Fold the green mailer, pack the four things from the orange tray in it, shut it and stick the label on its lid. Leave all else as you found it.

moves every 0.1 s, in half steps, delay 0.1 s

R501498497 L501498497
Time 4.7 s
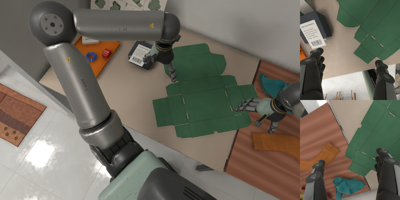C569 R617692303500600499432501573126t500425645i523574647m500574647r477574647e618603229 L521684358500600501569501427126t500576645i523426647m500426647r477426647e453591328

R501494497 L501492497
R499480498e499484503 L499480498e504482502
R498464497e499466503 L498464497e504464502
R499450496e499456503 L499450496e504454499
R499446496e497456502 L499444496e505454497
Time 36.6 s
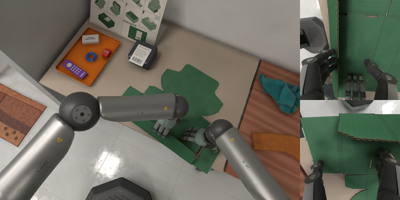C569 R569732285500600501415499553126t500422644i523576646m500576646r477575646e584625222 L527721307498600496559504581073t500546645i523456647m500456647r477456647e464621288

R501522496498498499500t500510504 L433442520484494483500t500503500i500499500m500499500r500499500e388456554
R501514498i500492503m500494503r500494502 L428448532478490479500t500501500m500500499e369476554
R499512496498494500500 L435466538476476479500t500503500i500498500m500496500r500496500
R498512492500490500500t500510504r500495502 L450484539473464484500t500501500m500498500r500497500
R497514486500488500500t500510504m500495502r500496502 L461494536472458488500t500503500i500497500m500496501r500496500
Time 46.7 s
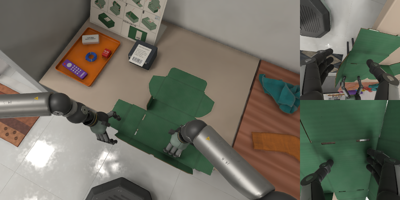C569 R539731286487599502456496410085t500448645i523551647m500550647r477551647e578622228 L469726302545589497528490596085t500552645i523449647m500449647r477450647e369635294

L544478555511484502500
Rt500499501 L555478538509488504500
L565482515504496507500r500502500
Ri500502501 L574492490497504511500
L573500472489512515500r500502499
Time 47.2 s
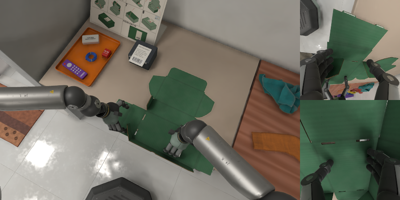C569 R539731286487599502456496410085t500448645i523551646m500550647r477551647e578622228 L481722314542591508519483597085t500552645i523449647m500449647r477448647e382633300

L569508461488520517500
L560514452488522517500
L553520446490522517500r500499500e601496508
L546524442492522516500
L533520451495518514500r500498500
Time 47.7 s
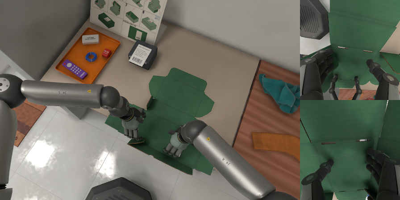C569 R539731286487599502456496410085t500448645i523551646m500550647r477551647e578622228 L499725303528596492536497593085t500553645i523449647m500449647r477451646e410631306

Rt500499500 L516510473498510507500
Li500497499
Li500496499
Lm500499500
Rt500498500 L498480500i500495500
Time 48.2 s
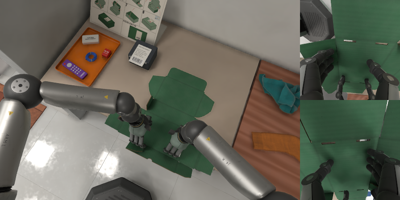C569 R539731286487599502456496410085t500448645i523551646m500550647r477551647e578622228 L503728297521597487545502589085t500553645i523452647m500450647r477449646e420631306

L500436502i500495500m500498500
L498408507500500498500i500498500
L482414509496500493500i500501500m500499500
L458438514492500485500
L431466523488500476500e376502491
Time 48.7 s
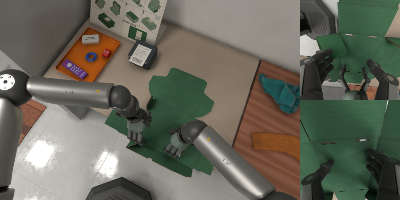C569 R539731286487599502456496410085t500448645i523551646m500550647r477551647e578622228 L502712298523596486544502590086t500553645i523448646m500449647r477449646e414624305

Rt500498499 L410486528486500468500
L397500525485500464500
L395514517488502466500
Rt500498500 L397530509494502468500
L398542502501502469500
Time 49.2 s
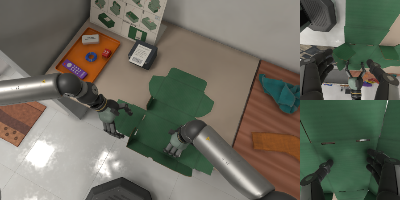C569 R539731286487599502456496410085t500447644i523551646m500550647r477551647e578622228 L478709304548584476545500589086t500552645i523449647m500449647r477449646e375630297

L399550498503500470500
L402554495506500472500
Ri500503501 L404554495506502472500
Rt500499501 L419558497505502476500
L444572499504500485500e486510483
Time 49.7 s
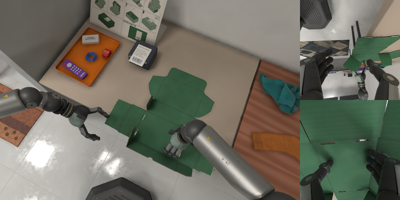C569 R539731286487599502456496410086t500447644i523550646m500550647r477551647e578622228 L451722303569568477544484588086t500552645i523449647m500449647r477449646e347638277

L476578502502500491500
L497584503
L517576496
R501518494 L544544485
Ri500503501 L549500482
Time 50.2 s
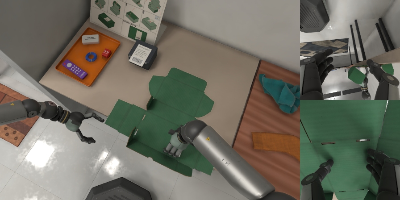C569 R539731286487599502456496410085t500448645i523551647m500550647r477551647e578622228 L445743303575563478543480588086t500553645i523449647m500449647r477449646e350644279

L531450491499500502500
L516418496493500504500
Rt500498500 L515410494489500507500
L522412490488500509500
Rt500498500 L532412486486500512500
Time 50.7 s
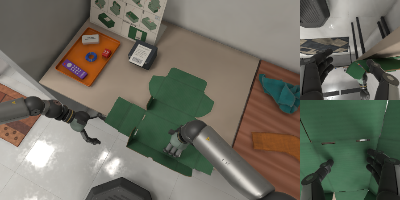C569 R539731286487599502456496410085t500448645i523551647m500550647r477551647e578622228 L453730301573563475543485589086t500552645i523449647m500449647r477449646e349641278

L540418480487500513500
L550424476489500515500e524474531
L559434471496502517500
L566442467502502518500
L571454462507500519500
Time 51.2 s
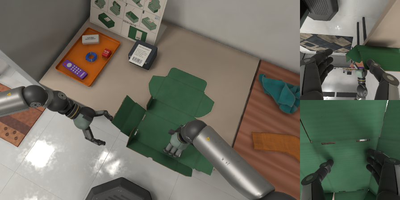C569 R539731286487599502456496410085t500448645i523551647m500550647r477551647e578622228 L464709295565570469544499590086t500553645i523449647m500449647r477449646e354634283

L577464461509500520500
L581474460512502524500
L583482459512502526500
L578478467515500527500e630450553
Rt500497500 L571466479515500529500
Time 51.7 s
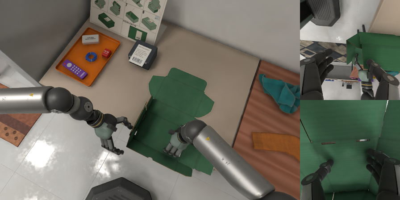C569 R539731286487599502456496410085t500448645i523551647m500550647r477551647e578622228 L484701286548584476544500590087t500553645i523449647m500449647r477449646e376628298

L552464487512500526500
Rt500497499 L525480494
hold
L498500500500500500500
hold
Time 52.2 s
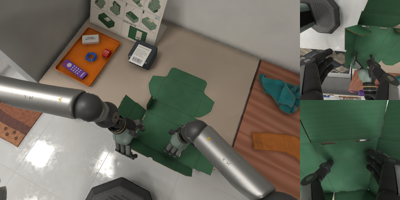C569 R539731286487599502456496410085t500447645i523551647m500550647r477551647e578622228 L495695283534593483544500590087t500553645i523449647m500449647r477449646e398617303

hold
hold
Rt500498501
L502502501
L524524521502500508500
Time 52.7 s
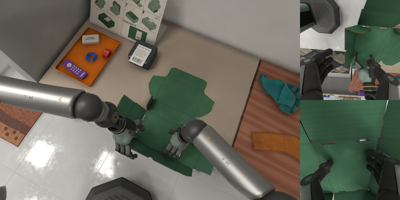C569 R539731286487599502456495410085t500447644i523551647m500550647r477551647e578622228 L495695283534593483544500590087t500553645i523449647m500449647r477449646e399617303

L549550542507500519500
L566564552508500523500
L568568551508500523500
Ri500504501 L556572544507500521500
L543578535506500517500
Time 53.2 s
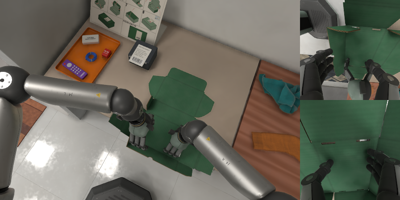C569 R539731286487599502456496410085t500448645i523551647m500550647r477551647e578622228 L507708294519597487544503590087t500553645i523449647m500449647r477449646e422619304

L526588522504500509500e564542491
L511598510e536552495
L502586501e520546497
R501514494 L500562498
R504478491 L500532498
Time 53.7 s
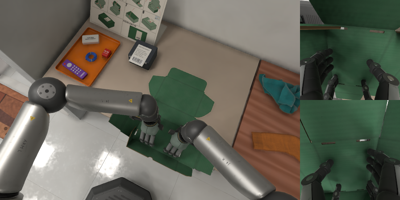C569 R539731286487599502456496410085t500448645i523551647m500550647r477551647e578622228 L513731299510599490544505590087t500553645i523449647m500449647r477449646e438630302

R512436489i500504500
R521414485505502505500t500501500i500499499
R525422469506504507500i500497499e542454436 Lt500502501i500502502
R538446445509506512500e558472410 Lt500503501
R548466427514506515500
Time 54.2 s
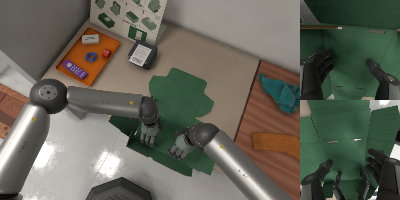C569 R542716282484599505455497411086t500446645i523552647m500550647r477551647e585613218 L514732300511599493543502590085t500551644i523448645m500449647r477449646e439630302

R553480411517506519500 Lt500504501i500503502
R553486407517508520500
R549492412515508519500 Li500503502
R544500419514508515500 Lt500505502
R531524441511508510500
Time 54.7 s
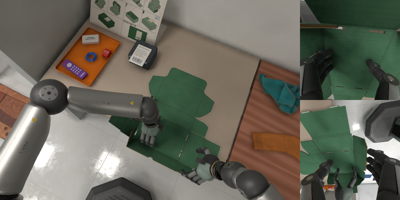C569 R555710259469593521449503414086t500447645i523551647m500550647r477551647e603618179 L514732300510599493543502590085t500551644i523448646m500449647r477449646e439630302

R516550465507506502500 Li500503502
R510570491505508497500
R511576512507512494500 Lt500505500
R521548534506512492500
R527508553504510493500
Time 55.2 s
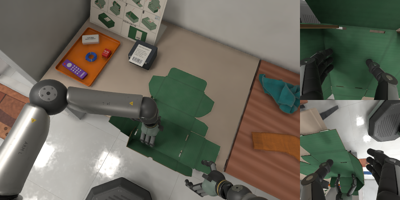C569 R560724251469589532442509419086t500447645i523551647m500550647r477551647e605628165 L513731300511599493543502590085t500551646i523449647m500449647r477449646e439630302

R528488563505512495500 Lt500506500i500503502
R523486562505512495500
R512482565504512491500 Lt500507500
R493480563504512491500r500498500
R469484559499504494500 Lt500507499i500503501
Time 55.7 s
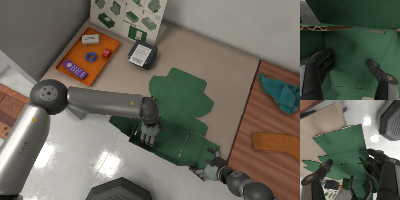C569 R567723267478590538435516426086t500447645i523551647m500550647r477553646e604627175 L513731300510599493543502590085t500551645i523449647m500449647r477449646e439630302

R450494549487492499500r500497500
R438502542482486500500
R434510533480482501500
R431514521479480499500e459488594 Lt500507500
R429518511481480498500r500500501e459490584
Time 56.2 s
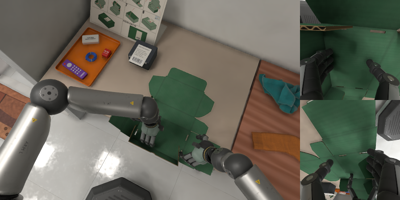C569 R554722279478594527441509420086t500447645i523551647m500550647r477550646e598624198 L513731300510599492543503590086t500552645i523449647m500449647r477449646e439630302

R431522502483480498500
R434524500485480497500
R458516498491486496500r500501500
hold
Lt500508501
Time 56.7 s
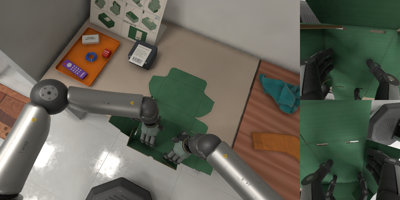C569 R538727280478597509456498410086t500447645i523550647m500550647r477550647e588623216 L513731300510599492543503590086t500552645i523449647m500449647r477449646e439630302

R500500500m500501500
R500496502i500502500
R502462508 Lt500508500
R507422513
R514408515500502500500r500501500
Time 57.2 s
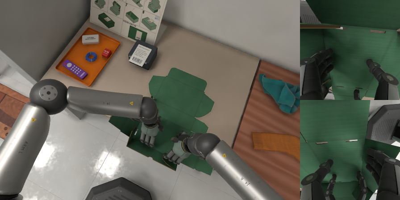C569 R538723280478597509456498410086t500447645i523551647m500550647r477550647e588621216 L513731299510599493543502590086t500552645i523449647m500449647r477449646e439630302

R520414516500506500500e500452484
R536440514498518500500e505468480 L495528497507500494500
R555464513498528500500i500499500e511484477 L495526495519500487500i500502501
R562486510499532502500e516498473 L494522493527500483500t500506499
R564494509499534504500 L494520493531500482500t500504499
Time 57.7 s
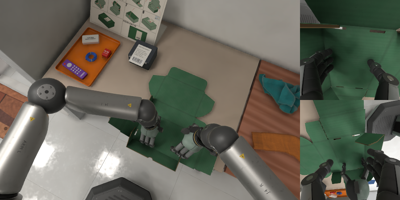C569 R546704283479597511445498416086t500447645i523551647m500551647r477551647e589611211 L513731299513599499544495590089t500555645i523448645m500449647r477449646e437629302

R558502511498534509500 L495522497521500485500i500503503
R553506514497532513500 Lt500502500
R547512517496528519500 Lt500501500
R542514519495526524500 Lt500499500
R537514516496524526500 Lt500498500i500502504
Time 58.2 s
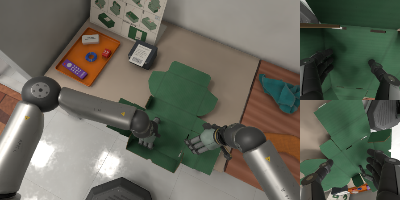C569 R561704287473595516424489436086t500447645i523551647m500551647r477551647e594616205 L513730298520597512543480588091t500557645i523449646m500449647r477449646e434628303

R532514515496522526500 Lt500497501
R530516515496522528500
R529518518496522528500 Lt500497501i500503503
R527518518496522528500 Lt500496501
R527518516496522528500 Li500501502
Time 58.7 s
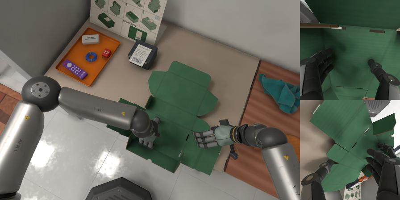C569 R570708291453586521417466455086t500447645i523551647m500551647r477551647e596624203 L513730298520597512543480588090t500556645i523448647m500449647r477449646e434628303

R527524516497520530500 Lt500494500i500502500m500502500r500502501
R525534517498520527500 Lt500490500i500503500m500504500r500504501
R515552511498514519500 Lt500489500i500505500m500505500
R502562508498508511500 Lm500503500
R475548514 Lt500493501i500505502m500501500r500500499
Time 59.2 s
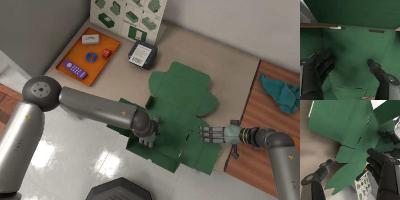C569 R577716295438573528422445470086t500447645i523551647m500551647r477551647e595636206 L513730299520597512543480588084t500554645i523446645m500452647r477452647e434628303

R454520522500500500500 Lt500495501m500499500r500499500
R458482512501494498500 Lt500497501m500498500r500498500
R475448498503488497500 Li500504502r500498500
R478434493505482497500 Lt500498500m500498500
R468438495507478494500 Li500503502
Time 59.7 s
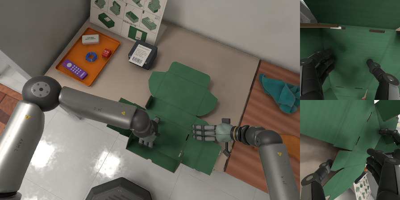C569 R569718298437573527423445468086t500447645i523551647m500551647r477551647e594638207 L513731299520597512543480588084t500553645i523447644m500452647r477451647e434628303

R453450503509476494500t500501500 Lt500498500r500499500
R441464512510474491500e487466522 Lm500499500
R439484519510470491500
R441504520512468491500t500502499 Lt500498501
R449526521513468493500 L496524501r500499500
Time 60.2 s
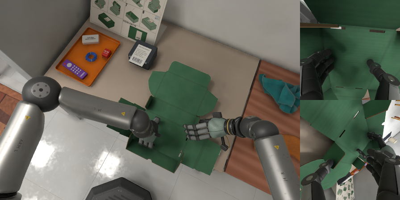C569 R557706299436575518430454446086t500447645i523551647m500551647r477551647e592628212 L513731299520597513543480588085t500553644i523447644m500451647r477450647e434629303

R460540520513468495500
R473550517511468495500
R483554514511470495500t500501500 Lt500498500
R492538508508480498500 Li500502503
hold
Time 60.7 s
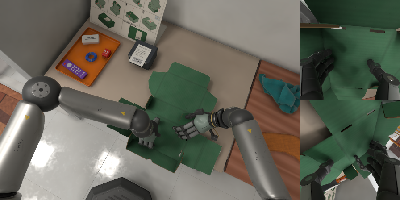C569 R548717303437577508448465422084t500448644i523551647m500551647r477551647e582631225 L513731299520597512543480588085t500553645i523448644m500451647r477450647e434629303

Rt500499501
hold
R500498498
R514470488499496506500
R529438474501492514500t500499500
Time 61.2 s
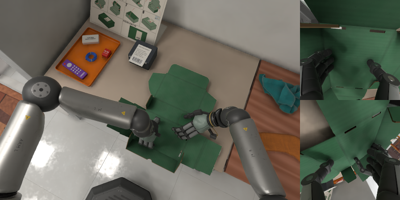C569 R547718303437577507450466420085t500448645i523551647m500551647r477551647e581631226 L513731299520597512543481588086t500554645i523448644m500450647r477450647e434629303

R538428468504492516500
R541438467504494516500
R557458465501498514500
R572480464499502513500
R563504472499500513500
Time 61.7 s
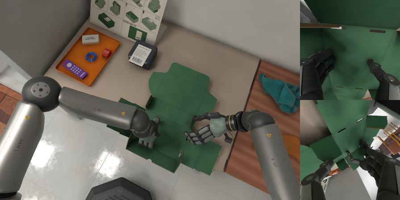C569 R558703295427568505459462417085t500448645i523551647m500551647r477551647e587624218 L513731298520597512543480588086t500554644i523448644m500450647r477450647e434629303

R542524486498498511500
R515554504498494509500
R499580521498490509500
R490590527498488507500
R484582527499490506500
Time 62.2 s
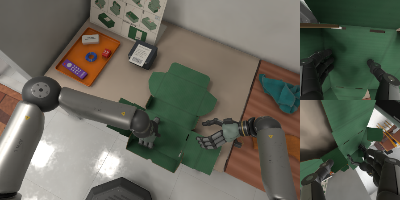C569 R568712293420560502466457416085t500448645i523551647m500551647r477551647e582634225 L513731298520597513543480588086t500554644i523448644m500450647r477450647e434629303

R465556525501494504500
R449532527502496501500
R465506519513494503500 L497526503496500499500
R490492502524490506500 L499528502486500503500
R505486497531486507500 L499528504481500505500
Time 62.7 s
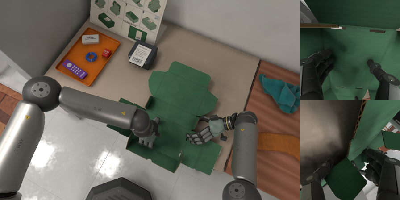C569 R560725299418557497475459412086t500447645i523551647m500551647r477551647e570650233 L513731299519598511543482588086t500554644i523448644m500450647r477450647e435629303

R507488496534484504500 L499530502479502507500
R505490497534484504500t500502500 L498532500477502508500
R503492495533484502500 L498532499477502508500
R504498493535484502500t500503500 L495530497483502504500
R505498495535484502500t500504500
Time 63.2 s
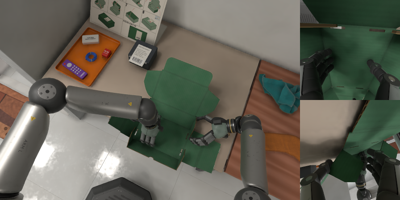C569 R562723298415553501489485402088t500445645i523551647m500551647r477551647e577648228 L514732300512599494543500590086t500553644i523447645m500450647r477450647e438630302

R504498493535486500500
R504498493534488498500t500504500
R506496492536490497500t500504500
R506494492536494497500t500504500
R508492490536498495500t500504500
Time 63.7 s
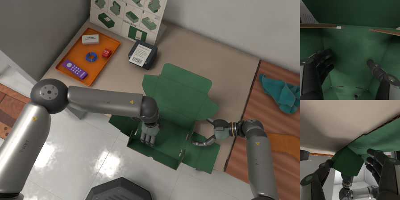C569 R563723297415551508501517401087t500446645i523551647m500551647r477551647e583646222 L514732300511599492544502590085t500553644i523447645m500450647r477450647e439631302

R507490486536500495500t500504500
R504490481536502495500
R501490479536504495500
R502494481536504495500
R501500485536504497500
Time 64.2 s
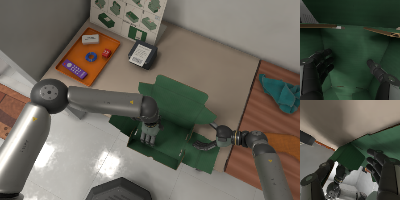C569 R565721294416549525502549413085t500448645i523551647m500551647r477551647e594642207 L514732300511599492544502590085t500553644i523447645m500450647r477450647e439631302

R498506490535504500500t500503501
R497512495533502500500
R497510497523500501500i500501500
hold
Ri500505500
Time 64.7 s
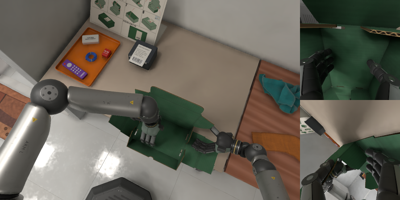C569 R564721292417540540502572431084t500449645i523547646m500551647r477551647e598645197 L514732300511599492544502590085t500553644i523447645m500450647r477450647e439631302

Rt500501500i500506500
Ri500507500 L492522494t500499501
Ri500508500 L491486498496500501500i500502501m500499500
Rt500500499 L490440500t500499501i500501501r500499500
Ri500509500 L487404505t500502501i500497501m500496500r500496500
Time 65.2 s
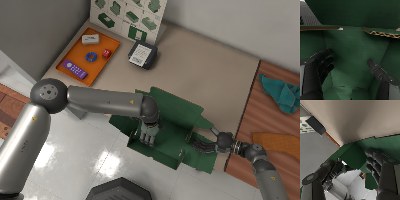C569 R564721292417539540501572431084t500449645i523547647m500551647r477551647e598646197 L513729300510599491544504590086t500553645i523449646m500450647r477450647e439630302

Ri500510500 L476400502499500496500t500501500i500499500m500498500r500498500e456444507
Rt500499500i500511500 L448426496502500491500t500504500i500497500m500495500r500496500e428454509
Ri500511500 L420450493503498489500t500501500i500499500m500499500r500499500
Ri500512499 L399466490505498486500t500504500i500496500m500496500r500496500
Ri500513499 L392470489504500485500t500501500i500499500m500499500r500499500
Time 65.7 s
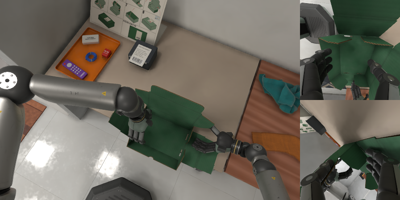C569 R565720293417539540501573431085t500448645i523548647m500551647r477551647e598645197 L500709299517598493543499590092t500555645i523446647m500446647r477446647e421618304

L388474490504500485500t500504500i500497500m500496500r500496500
Ri500513499 L387480494506500482500t500501500i500499500m500499500r500499500
Ri500514498 L390492506504502481500t500504500i500496500m500496500r500496500
L392506520501502479500t500501500i500499500m500499500r500499500e345532439
Ri500515498 L400522528501502477500t500505500i500496500m500496500r500496500
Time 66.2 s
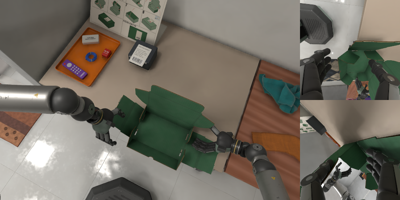C569 R564720293417539540501573431086t500447645i523548647m500551647r477551647e598645197 L471705299534594497543488590099t500559645i523442647m500442647r477442647e379621298

L412536529500502475500t500502500i500499500m500499500r500499500
Ri500515498 L433554522499504478500t500505500i500496500m500496500r500496500
L460564514500504482500t500501500i500499500m500499500r500499500
L501560496503502487500t500504500i500496500m500496500r500496500
Ri500515498 L538548478506500490500t500501500i500499500m500499500r500499500
